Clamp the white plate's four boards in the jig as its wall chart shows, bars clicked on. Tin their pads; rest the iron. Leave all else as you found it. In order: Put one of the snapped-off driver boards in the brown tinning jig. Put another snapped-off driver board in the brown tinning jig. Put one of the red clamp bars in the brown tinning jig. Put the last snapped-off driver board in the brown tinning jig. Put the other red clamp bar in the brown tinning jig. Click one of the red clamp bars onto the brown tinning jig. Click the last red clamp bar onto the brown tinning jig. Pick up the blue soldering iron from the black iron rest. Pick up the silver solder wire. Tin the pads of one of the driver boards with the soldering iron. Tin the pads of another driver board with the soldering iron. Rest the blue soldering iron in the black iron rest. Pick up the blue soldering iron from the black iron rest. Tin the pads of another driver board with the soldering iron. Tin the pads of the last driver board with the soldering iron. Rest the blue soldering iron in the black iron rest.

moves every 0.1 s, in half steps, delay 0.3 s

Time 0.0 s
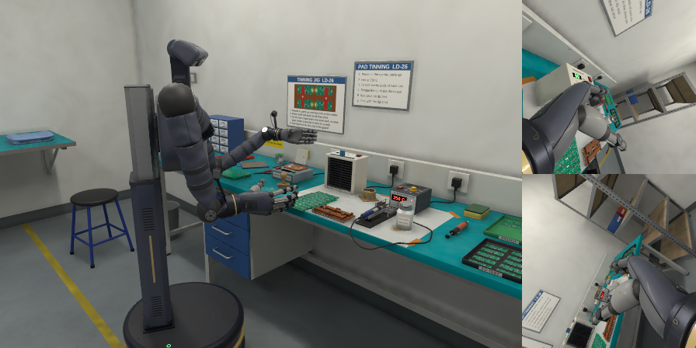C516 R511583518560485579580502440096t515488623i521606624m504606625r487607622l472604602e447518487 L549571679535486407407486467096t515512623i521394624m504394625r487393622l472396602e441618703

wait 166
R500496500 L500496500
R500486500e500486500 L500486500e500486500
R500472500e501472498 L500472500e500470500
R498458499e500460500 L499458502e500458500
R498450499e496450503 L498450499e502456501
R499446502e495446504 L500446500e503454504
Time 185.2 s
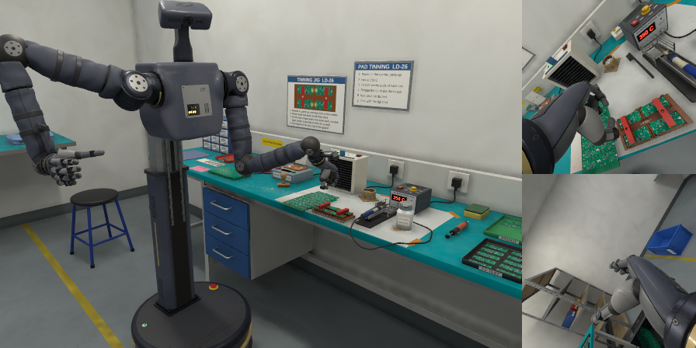C516 R389552480598485489490502401096t515488623i521606624m504606625r487607622l472604602e329487519 L567620612501600501427501432014t518474607i518432608m506457575r490460566l479461560e483597633

L496538498e511498526
L500524500e510500519
L500520500i499500500e510500515
L500524500e509500514
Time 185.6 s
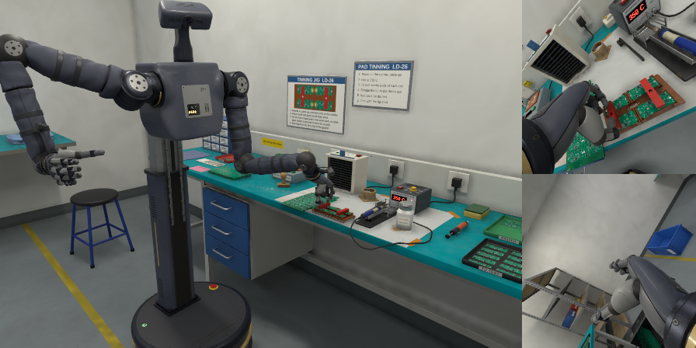C516 R390552480598485489490502401096t515488623i521606624m504606625r487607622l472604602e329487519 L563633609500600500427500432014t518474607i518432608m506457575r490460566l479461560e481597641

L499524502t500500501
L499520502i499500502
L499500502t500501502e511498513
L499476502e525494522
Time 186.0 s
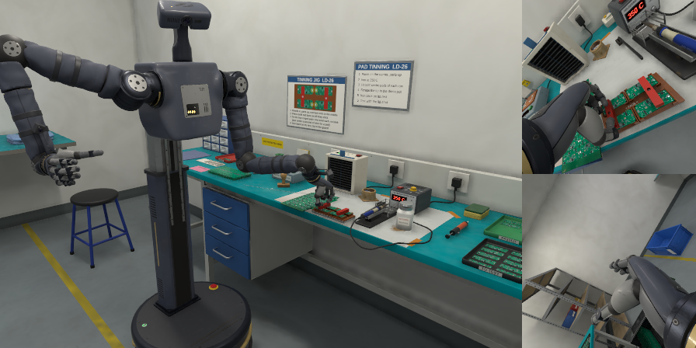C516 R389552480598485489490502401096t515488623i521606624m504606625r487607622l472604602e329487519 L563634609501600499427501432014t517473605i517432606m506457575r490460566l479461560e484597645

L499442497499506502500e526494516
L496420487496512500500e520496506
L488430467491530500500t500500499i500500499
L482452448485546499500
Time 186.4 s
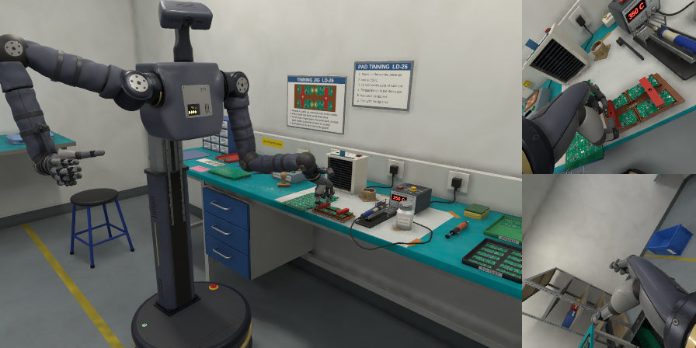C516 R390552480598485489490502401096t515488623i521606624m504606625r487607622l472604602e329487519 L563631609500600500426500432014t517474607i517432608m506457575r490460566l479461560e486597647

L478466439480556499500
L479470437479558501500
L479472437479560501500
L477470436478560500500e514492530
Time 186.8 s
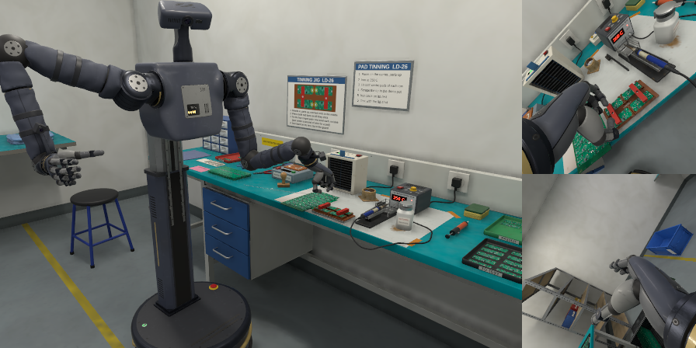C516 R389552480598485489490502401096t515488623i521606624m504606625r487607622l472604602e329487519 L560618600500600491412496453014t517474606i517432608m506457575r490460566l479461560e488596650

L478470434478560500500
L480472435479560498500
L480472435479558498500
L480470435478558500500
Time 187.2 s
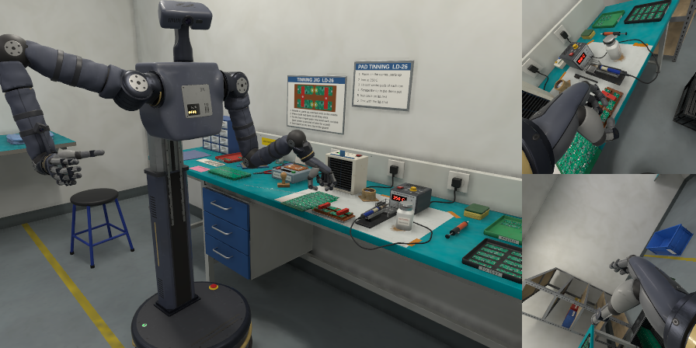C516 R389552480598485489490502401096t515488623i521606624m504606625r487607622l472604602e329487519 L555612586493597478400492496014t517474606i517432607m506457575r490460566l479461560e490595655

L482472439479554501500
L486476445482548500500
L490484459485536499500
L493488474488524501500
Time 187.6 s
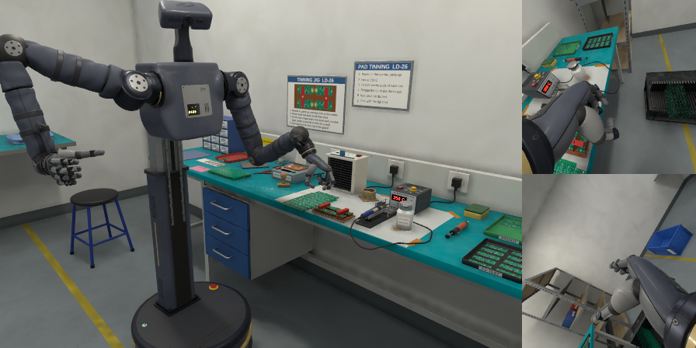C516 R390552480598485489490502401096t515488623i521606624m504606625r487607622l472604602e329487519 L550605572482594470408495539014t517474606i517432607m506457575r490460566l479461560e495593658

L498494487495512502500
hold
hold
hold
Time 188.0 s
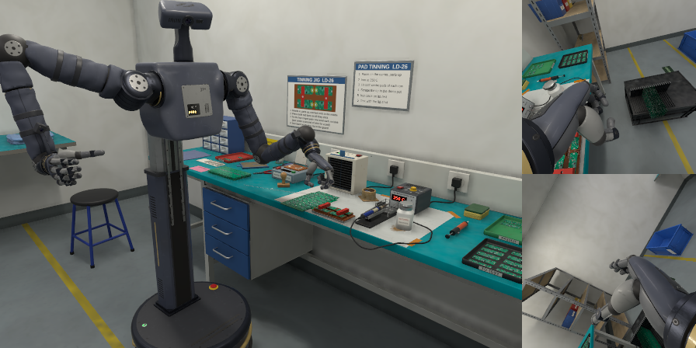C516 R390552480598485489490502401096t515488623i521606624m504606625r487607622l472604602e329487519 L547602564475591466420500560014t517474606i517432607m506457575r490460566l479461560e501591658

hold
B506500498
B515500495
B527500490
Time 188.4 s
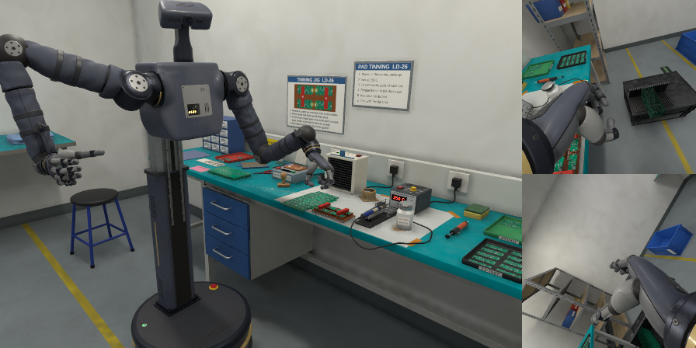C516 R390552480598485489490502401096t515488623i521606624m504606625r487607622l472604602e329487519 L548602564474591467420500560014t517474606i517432607m506457575r490460566l479461560e502591658

B537500486
B547499483
B554499480
L499500497 B561499478
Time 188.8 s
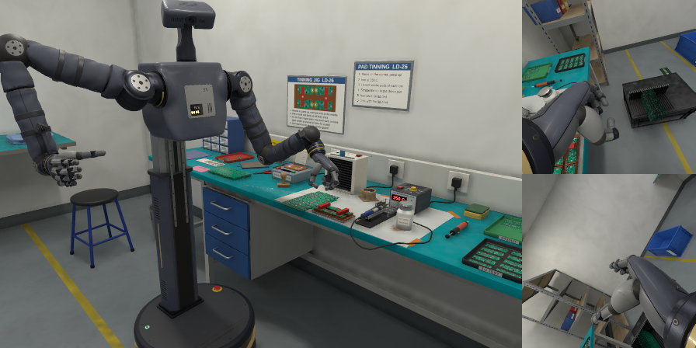C516 R392552476598485488488502401096t515488623i521606624m504606625r487607622l472604602e333487516 L552602556474591467421500562014t517474606i517432607m506457575r490460566l479461560e507591652

B565499477
B567498476
B568498476
B567498477
